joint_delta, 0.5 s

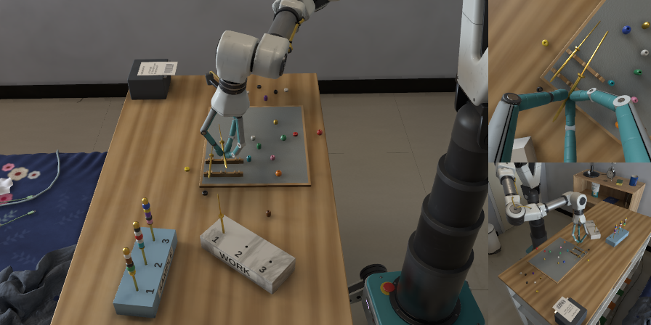R joints 56 39 -76 113 53 -95 -114, 537 -153 894, 13 -10 -99, -99 -6 -12, 2, tips 0 -9 199, 4 5 199, -6 5 199. Torso joints 460. Base. Camera 552 836 1729, -4 -75 -66, -100 9 -4

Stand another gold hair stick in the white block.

R539437388574344425470498t500508498i495494497m505495497
